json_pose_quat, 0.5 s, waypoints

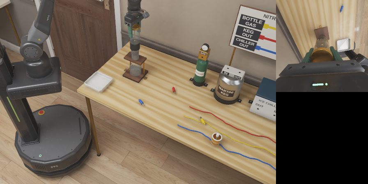R 630 -74 311, 0 0 -100, -79 -61 0, 57. Base. Camera 370 -1355 1184, 15 68 -72, 98 -22 -1
{"arm": {"position": [0.630, -0.074, 0.311], "rotation": [0.002, -0.898, 0.441, -0.001], "gripper": 0.057}, "base": [0.000, 0.000, 0.000]}

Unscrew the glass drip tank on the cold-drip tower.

{"arm": {"position": [0.631, -0.077, 0.311], "rotation": [0.002, -0.991, 0.130, 0.001], "gripper": 0.070}}
